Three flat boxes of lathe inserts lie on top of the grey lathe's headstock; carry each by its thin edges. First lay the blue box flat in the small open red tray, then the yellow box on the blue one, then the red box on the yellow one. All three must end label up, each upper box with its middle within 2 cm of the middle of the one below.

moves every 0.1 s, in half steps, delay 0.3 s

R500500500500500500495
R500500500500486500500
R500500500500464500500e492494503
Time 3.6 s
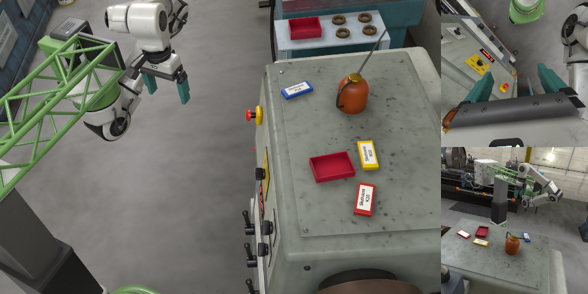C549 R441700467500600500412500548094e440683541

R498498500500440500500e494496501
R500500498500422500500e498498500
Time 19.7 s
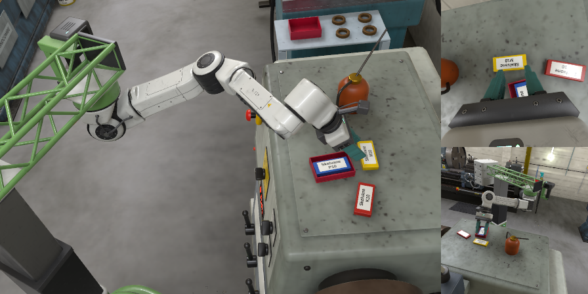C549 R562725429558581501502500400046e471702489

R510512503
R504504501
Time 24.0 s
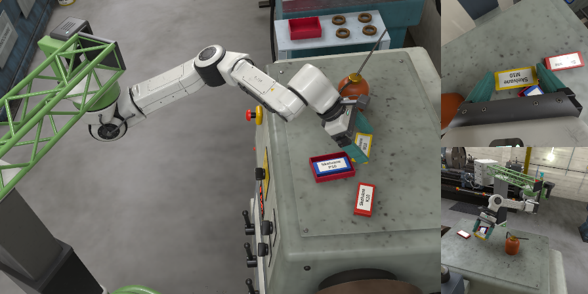C549 R564723429560577477464500407089e471705501

R475498491500538500500
R473500490500538500500
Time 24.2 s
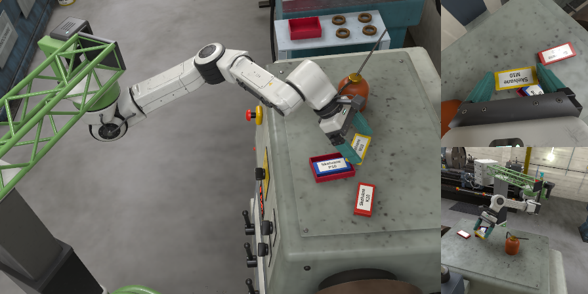C549 R562723428556577469451500413089e471706504

R473502490500538500500
R473500490500538502500e506522501
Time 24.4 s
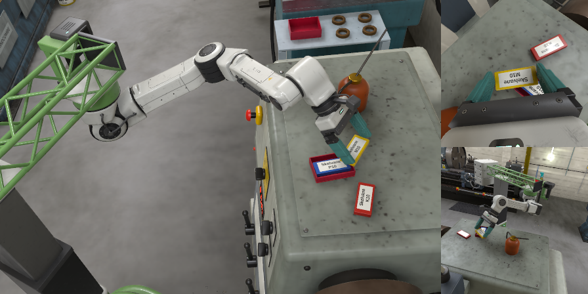C549 R559723427551577461439500420089e471707506

R475500491500538502500e507520495
R473502490500538500500
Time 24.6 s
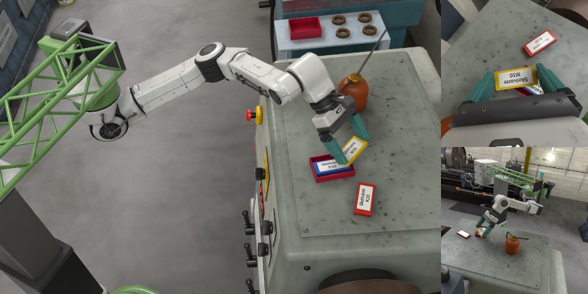C549 R557723426545577455429500430089e471708508

R473500492500536500500
R473502492500536500500
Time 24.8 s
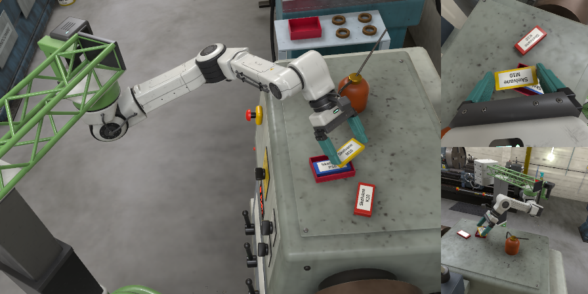C549 R554723425538577449420500440089e472710508

R477502491500534500500
R479502491500532500500
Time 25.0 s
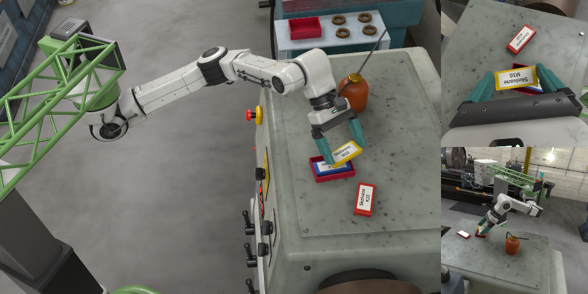C549 R551724424531577444412500452089e472712508

R481502493500526500500
R484506496500520500500
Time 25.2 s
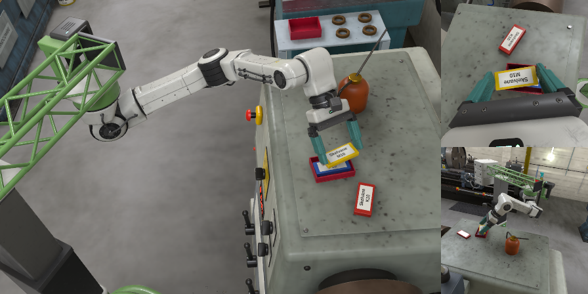C549 R548724424523577440407500464089e472713507

R490510499500514500500
R494512499
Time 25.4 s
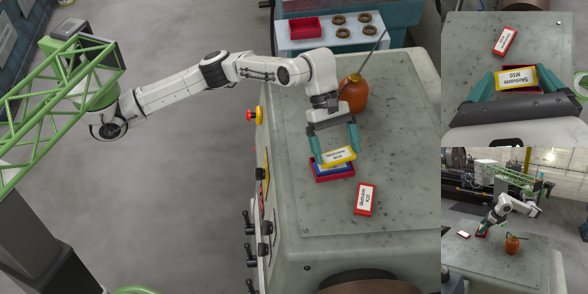C549 R546724422516577438403500475089e473714506

R498508500500502500500
R500504500
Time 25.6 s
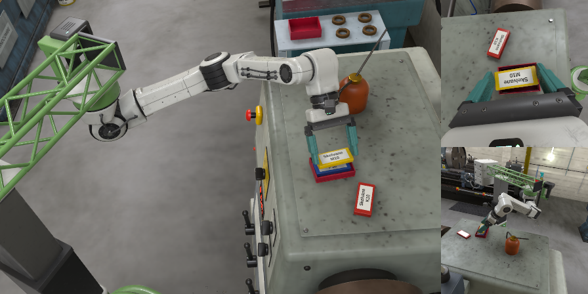C549 R544725422511577437402500483089e473714505

hold
hold
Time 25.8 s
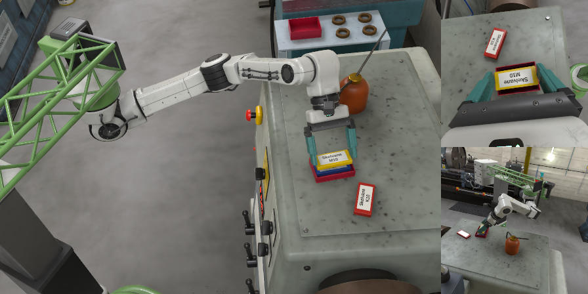C549 R544726422509577436401500486089e474715505

hold
R498500498
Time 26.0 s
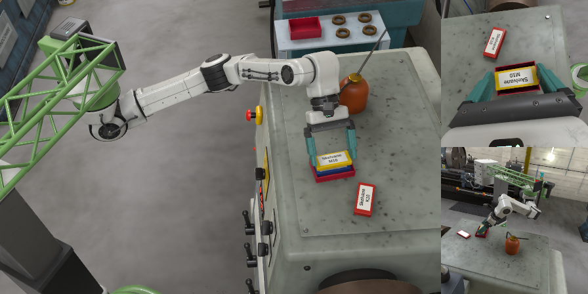C549 R544727422509577437401500486089e474716505

R498502498500502502500
R498508498
R500512500
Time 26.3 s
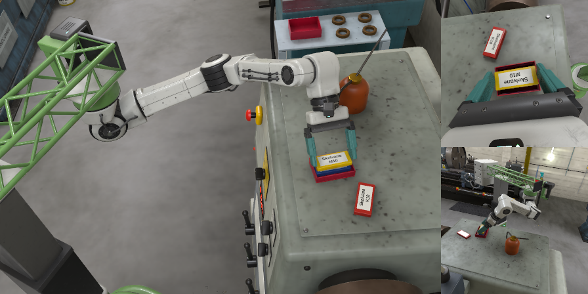C549 R544727422509577437401500486089e474716505

R500510500
hold
